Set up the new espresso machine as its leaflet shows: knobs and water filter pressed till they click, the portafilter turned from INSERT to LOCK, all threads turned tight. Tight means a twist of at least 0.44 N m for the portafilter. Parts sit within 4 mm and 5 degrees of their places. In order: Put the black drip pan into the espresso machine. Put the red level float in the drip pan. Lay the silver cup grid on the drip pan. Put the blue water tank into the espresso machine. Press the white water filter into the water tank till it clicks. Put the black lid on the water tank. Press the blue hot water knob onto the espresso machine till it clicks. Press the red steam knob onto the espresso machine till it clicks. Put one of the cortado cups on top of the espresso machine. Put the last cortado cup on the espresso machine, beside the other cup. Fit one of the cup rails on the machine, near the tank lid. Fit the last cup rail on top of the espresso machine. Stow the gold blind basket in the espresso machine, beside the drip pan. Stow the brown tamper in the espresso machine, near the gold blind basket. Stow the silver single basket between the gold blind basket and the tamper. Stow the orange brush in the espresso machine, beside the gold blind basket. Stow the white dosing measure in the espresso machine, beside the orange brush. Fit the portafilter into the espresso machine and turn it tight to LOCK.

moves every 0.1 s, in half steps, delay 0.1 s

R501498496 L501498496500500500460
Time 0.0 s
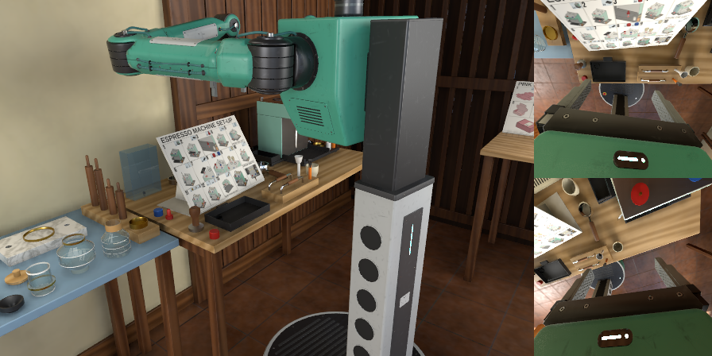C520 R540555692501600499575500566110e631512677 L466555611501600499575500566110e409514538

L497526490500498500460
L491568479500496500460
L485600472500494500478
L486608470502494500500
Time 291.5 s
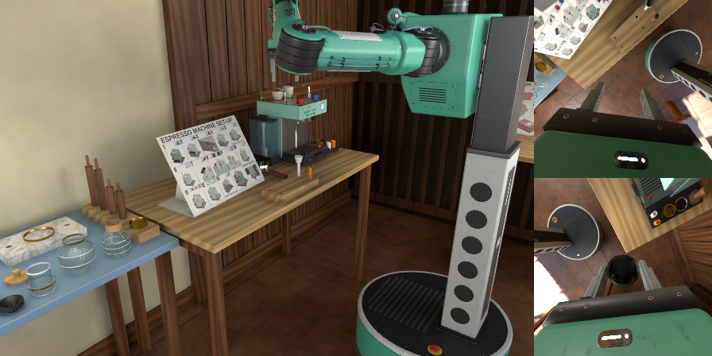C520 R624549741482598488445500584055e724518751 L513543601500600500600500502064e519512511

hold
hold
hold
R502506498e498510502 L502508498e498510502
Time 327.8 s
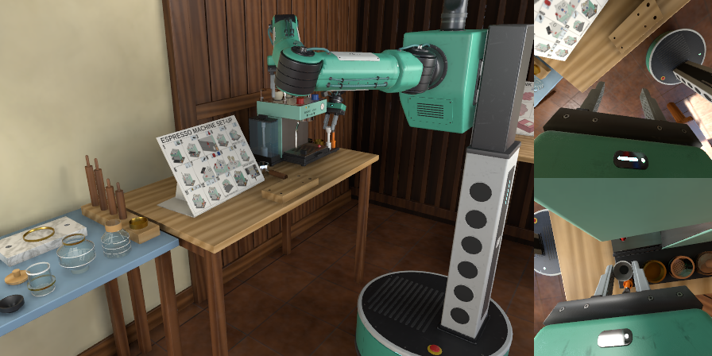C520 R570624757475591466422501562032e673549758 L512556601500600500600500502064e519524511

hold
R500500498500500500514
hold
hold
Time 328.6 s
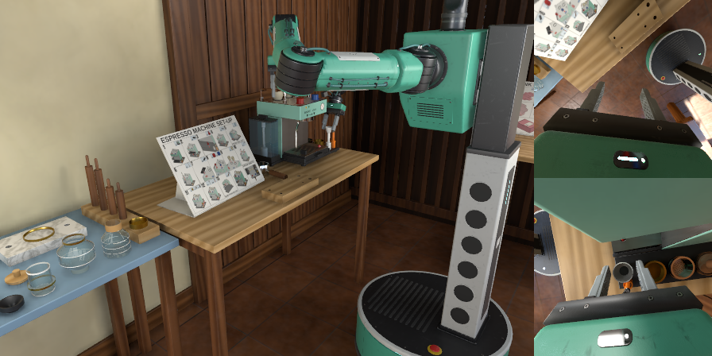C520 R570624757475591466422501562046e672549758 L512556601500600500600500502064e519524511

R505484505
R511470509
R514454514
R516448516
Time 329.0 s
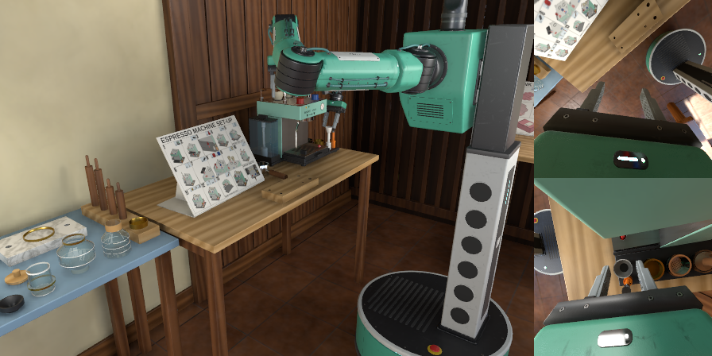C520 R571618759475591466422501562046e675547758 L512556601500600500600500502064e519524511

R511464511
hold
hold
hold
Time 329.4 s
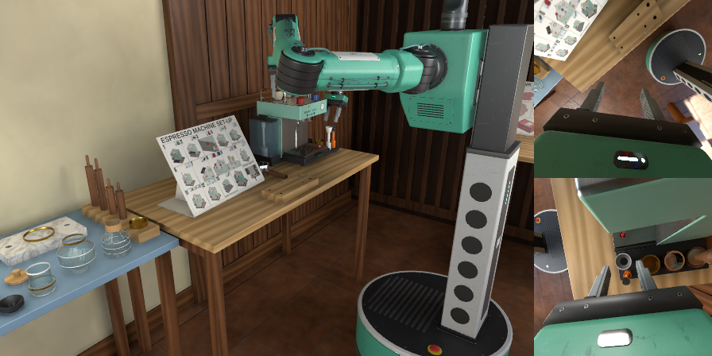C520 R572614760475591466422501562046e676545759 L512556601500600500600500502064e519524511

R535492464504486497495
R564486430511472493500
R561484405517462492500
R540488396519458490500
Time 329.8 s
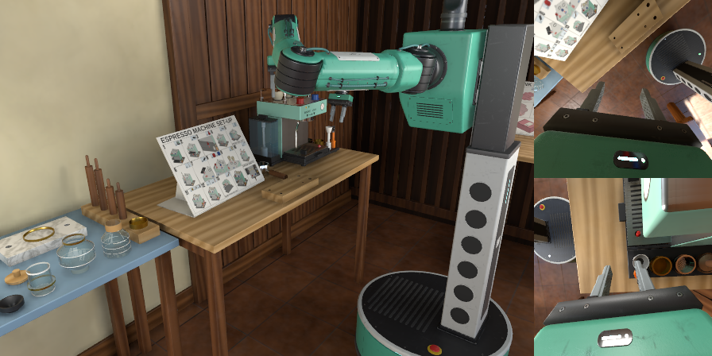C520 R581612749484594469412501548041e682542759 L513556601500600500600500502064e519524511

R510494392521454491500
R484498393521452491500e426488497
R463502398521454493500e402490491
R452500403521456497500e393488486
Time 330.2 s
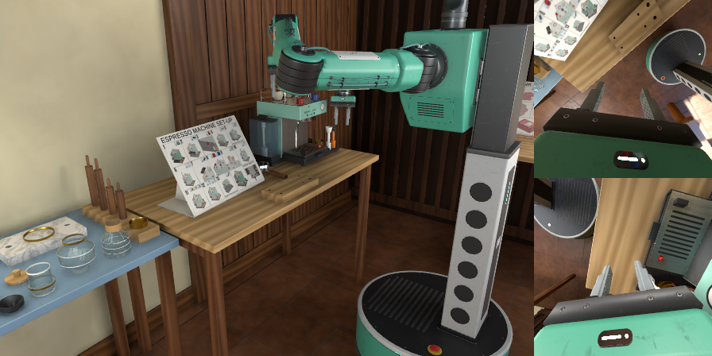C520 R581612729497598479402501521041e675540759 L512556601500600500600500502064e519524511

R443504408520456499500
R437502413520458501500
R430504414518460502500
R430506414518460504500
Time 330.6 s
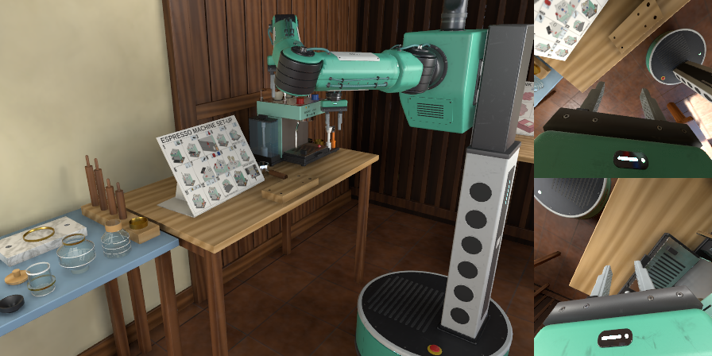C520 R568613710502600494401501490041e652539755 L512556601500600500600500502064e519524511

R428506416519460507500
R428504418519462507500
R425506422517462508500e398496434
R421510423515462508500e406500431
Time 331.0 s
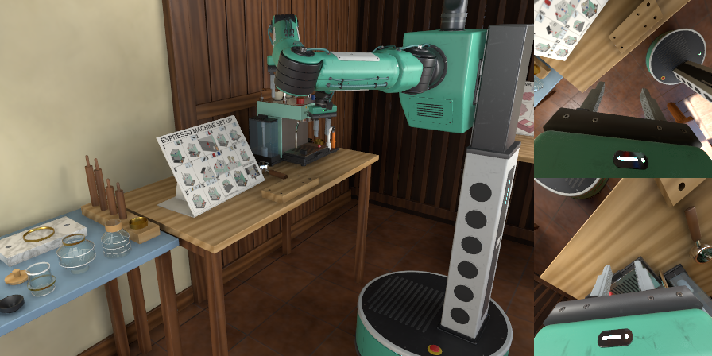C520 R552614693498600508407501462041e630539744 L512556601500600500600500502064e519524511

R414516432515464510500e416506431
R409522440513468510500e421514425
R403526453511472509500e429518424
R400532465509476509500e437524423
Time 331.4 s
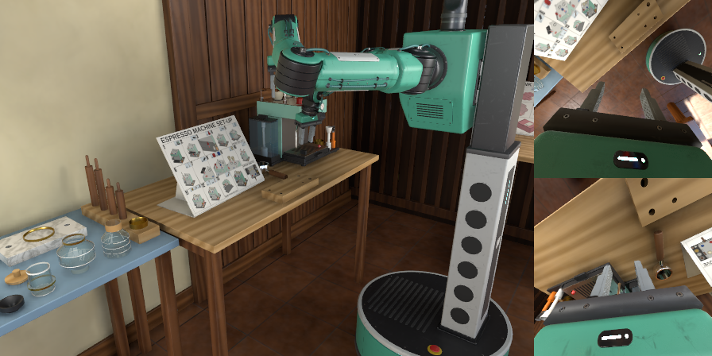C520 R533618679489598516420501440041e611539729 L512556601500600500600500502064e519524511

R399540483505482509500
R401544499503488506500
R410550513
R425552521
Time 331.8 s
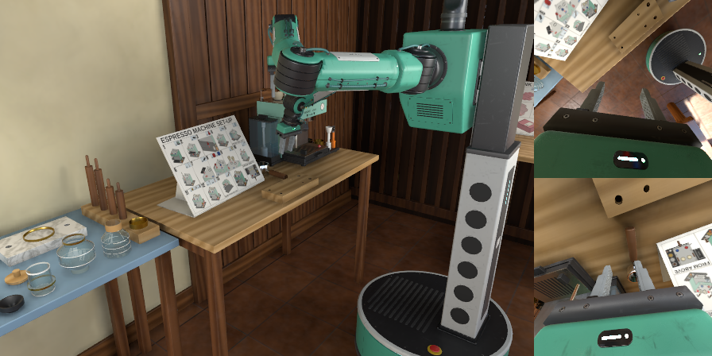C520 R510628676483597518428501431041e597548709 L512556601500600500600500502064e519524511

R451552522
R474544517
R493526511
R501508506
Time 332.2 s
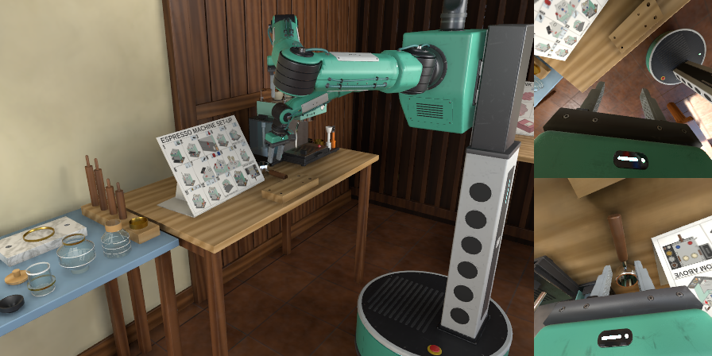C520 R502637679483597518428500431041e594554701 L512556601500600500600500502064e519524511

hold
hold
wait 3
R504498502
hold
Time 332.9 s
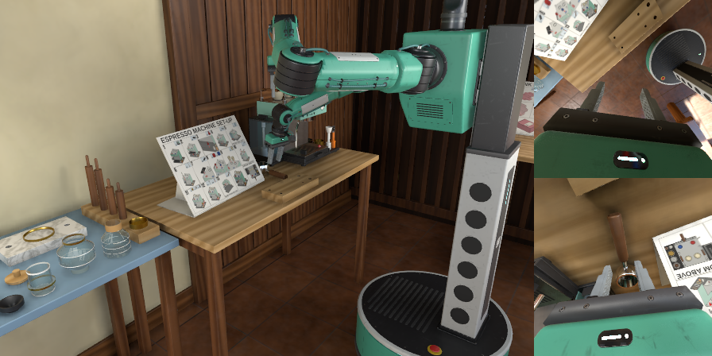C520 R502638679483597518428500431041e595554701 L512556601500600500600500502064e519524511

hold
hold
R499516504502498500500
R495534507
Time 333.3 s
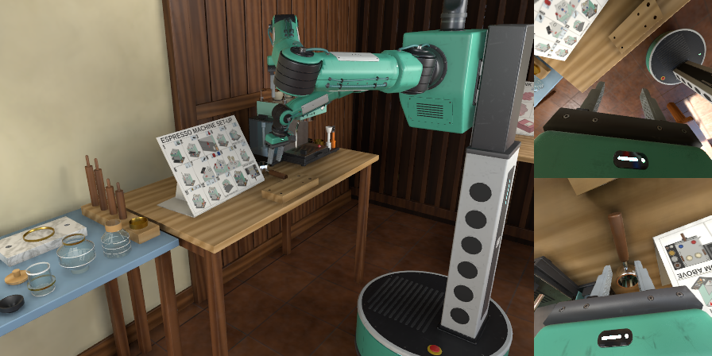C520 R502638680482597519428500431041e595554701 L512556601500600500600500502064e519524511

R495544507
R495542509
R497534508
R499526506
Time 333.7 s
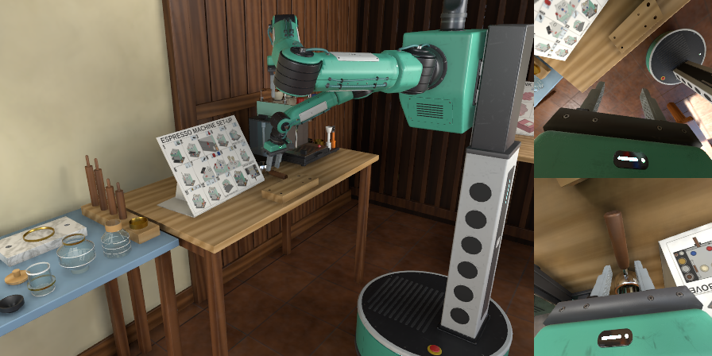C520 R500648681483597519428501430041e594561695 L512556601500600500600500502064e519524511

R499520506
R500516502
R502510500
hold
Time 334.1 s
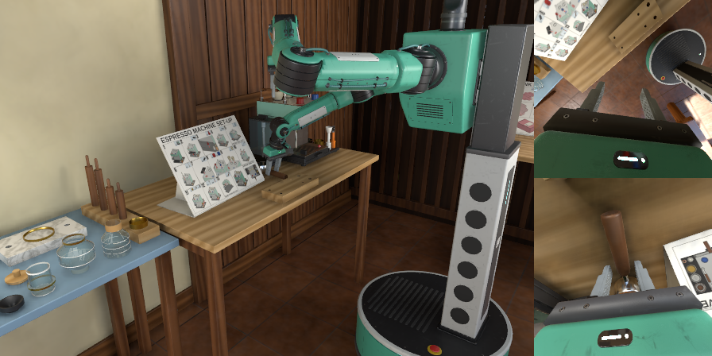C520 R499652682482597519428501430041e594563693 L512556601500600500600500502064e519524511

hold
hold
R502496500500500500460
hold
hold
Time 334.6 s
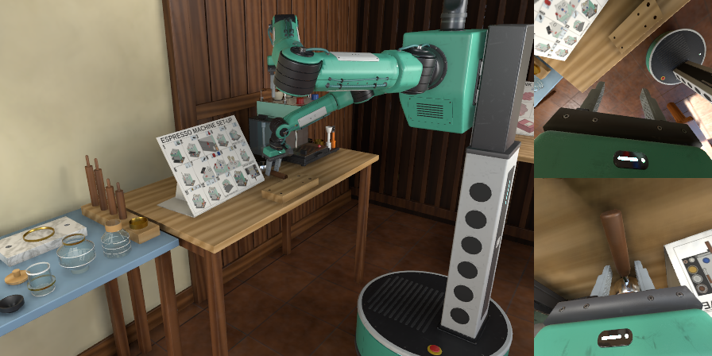C520 R499652682482597519428501430024e594564692 L512556601500600500600500502064e519524511

hold
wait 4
R504476501 L509526523500512514479
R508454501 L514556548500526528500
R525436497500504502500 L516570561502532534500
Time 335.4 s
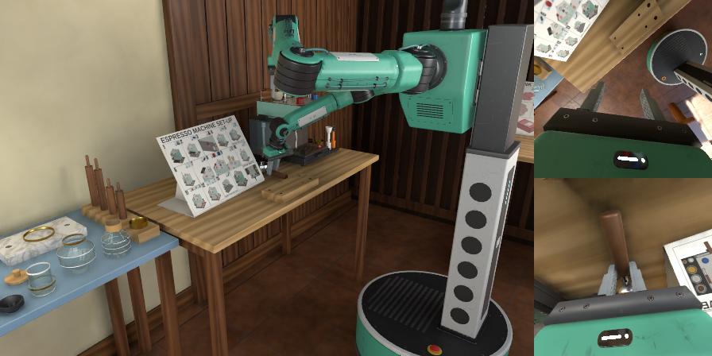C520 R499651682483597519428501430023e594563693 L512558602497600500600503499064e518525512

R548432488500508502500 L513568558506532535500
R573436481500510500500 L511568552508532533500
R588444477500514500500 L510568548510532534500
R596452478500516500500 L506570545512532534500e492526517
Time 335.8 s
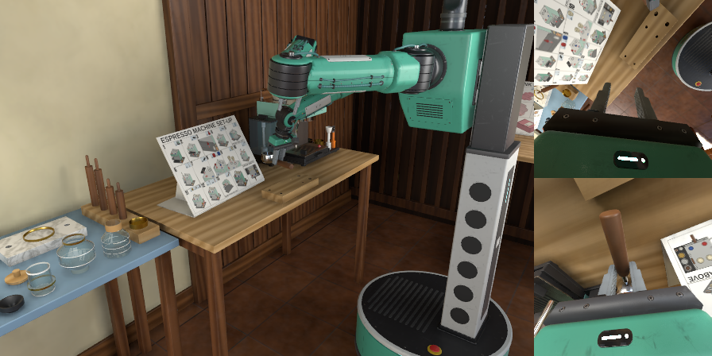C520 R508638680483596520425500434023e597553707 L514573615473596506593528477043e514528520

R595452480500516498500 L505572543512532532500
R597454482500516498500 L505574537514532530500
R597454484500518500500e530468546 L504576533516532530500
R599456486500518500500e533470545 L505576527520532531500
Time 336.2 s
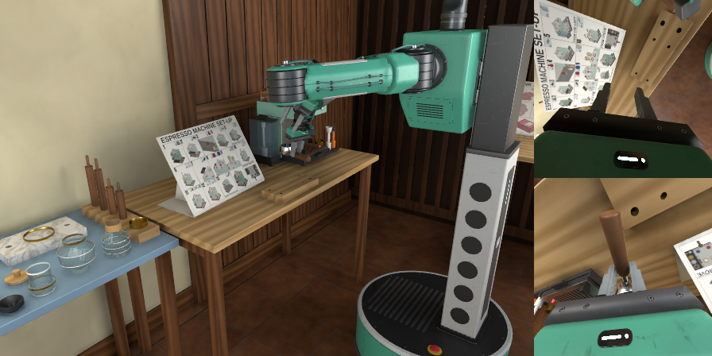C520 R530628676485596522417500444023e606544723 L515591625454585525574553459043e513537522

R602458493500520500500e537474545 L505574525520532529500
R602462503500524498500e541482546 L513570522521532527500
R601468513498528498500e543486544 L522564521523532527500
R594474522498534500500e545490542 L534554520525532525500
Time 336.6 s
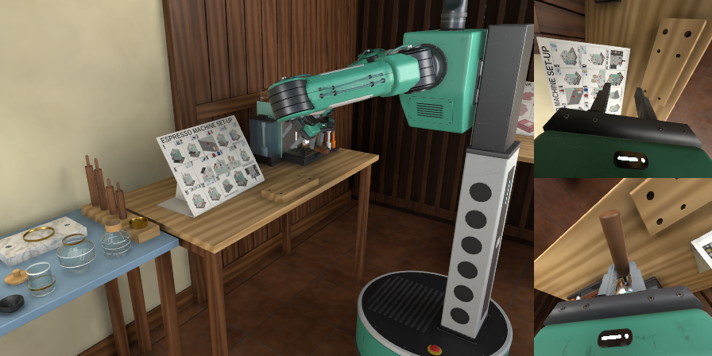C520 R548621675488596524410500456023e612541730 L516605629447572545554570453043e515544519

R585480527500538500500e544494538 L546546522525532523500
R567488525500538500500e533498526 L558538522527532522500
R550494521500532498500 L568530523528532520500
R526496513500520498500 L578522522528532518500
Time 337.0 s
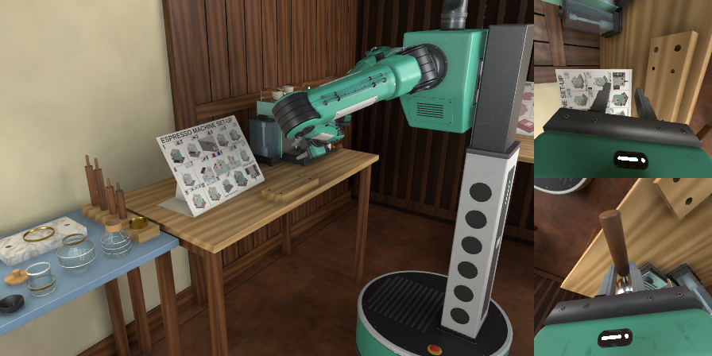C520 R565617680494597525402499480023e621539738 L525615634450552569530586458043e518553517

R511496505 L586514523530532516500e511546507
L596508522532532514500e510548513
L606500524533532512500
L614494523533532512500
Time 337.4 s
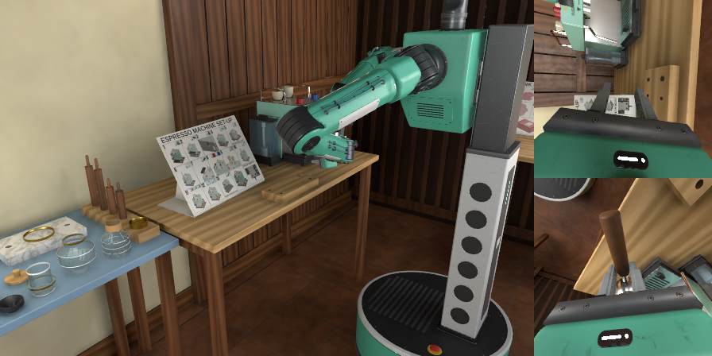C520 R568617682498597526401500489023e623539740 L543619639463530588512596473043e521563518

R502496498502500502500 L614490523531532510500
L605490532529528508500e506554545
L583490543524524505500e501548557
L548492551514514502500e497536554
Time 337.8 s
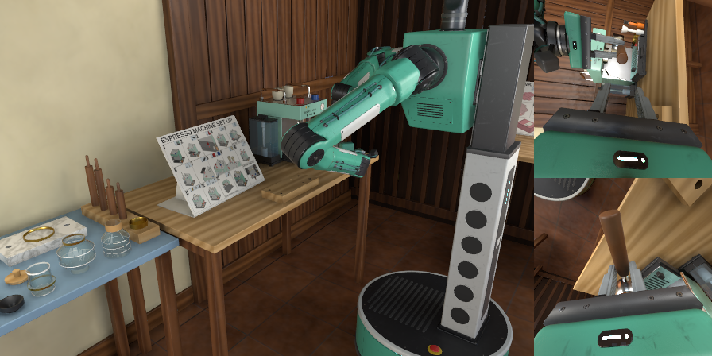C520 R568617682497596526401500489023e623539740 L565617645482507598501600493043e523576524

L516496546506506501500e494522544
L503498527
L503498508
hold
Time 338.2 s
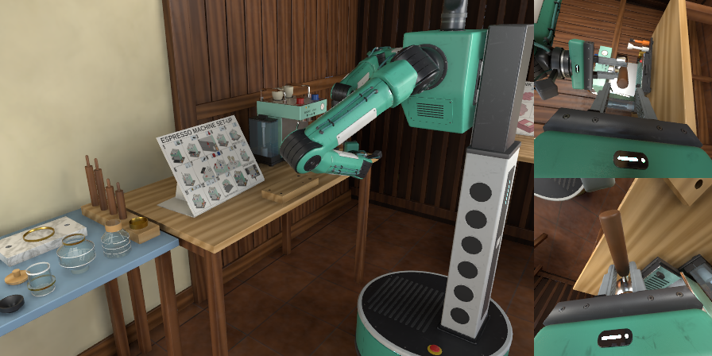C520 R568617682497597526401500489023e623539740 L571617654489500599500600500043e523581533

hold
hold
hold
L502500502
L500500502
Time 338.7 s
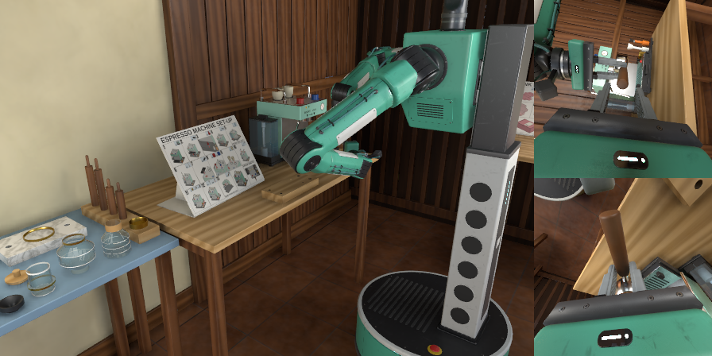C520 R568617682497597526401500489023e623539740 L571617654489500599500600500043e523581533

hold
L502498500
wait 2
L505496523
L506496545
